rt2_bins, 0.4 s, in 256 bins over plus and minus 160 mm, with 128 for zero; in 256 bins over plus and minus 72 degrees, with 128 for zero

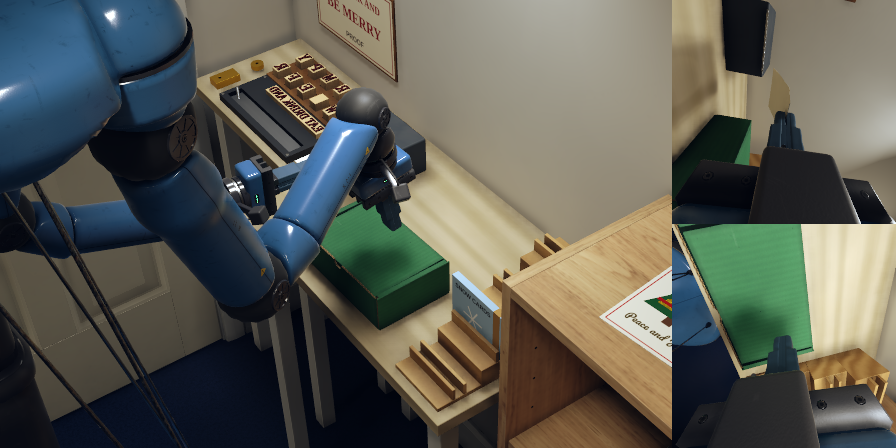R 534 -62 144, 17 -2 -98, 98 -11 17, 0. L 535 154 124, 98 -19 -2, 2 0 100, 0. Base. Camera -326 -1095 1284, 45 62 -65, 77 -64 -7

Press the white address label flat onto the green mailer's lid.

0 128 128 128 128 128 128 255 108 77 127 128 125 128 255 128 128 128
